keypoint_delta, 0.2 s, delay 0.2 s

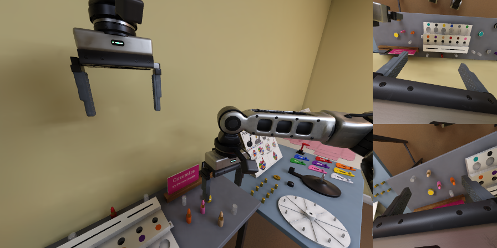R 108 289 295, 0 100 0, -90 0 -44, 110. L -120 41 250, 0 100 0, -90 0 -43, 110. Base. Head -25 17. Camera 500, 0 30 96, 100 0 0

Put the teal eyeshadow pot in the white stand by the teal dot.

R501500499500500500500500500 L501500499501500500501500500 B531501552
